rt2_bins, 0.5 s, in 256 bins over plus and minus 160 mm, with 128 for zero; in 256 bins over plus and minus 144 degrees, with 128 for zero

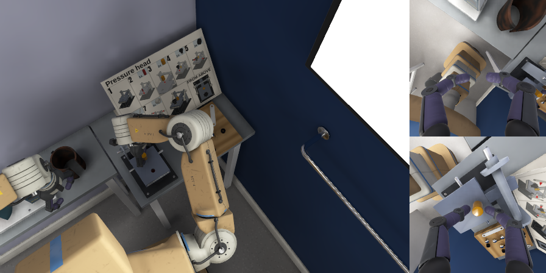R 423 -192 943, -1 -1 -100, 91 -42 0, 27, tips 0 -22 146, 0 21 147. L 367 75 1025, 0 0 -100, 70 -71 0, 27, tips 0 22 130, 0 -21 131. Base. Camera -68 -207 2080, 37 -17 -91, -42 -91 0

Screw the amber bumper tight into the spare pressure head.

0 128 128 128 128 128 128 253 128 141 124 128 111 122 128 128 128 128 128 128 200 128 128 128 128 128 128 128 128 128
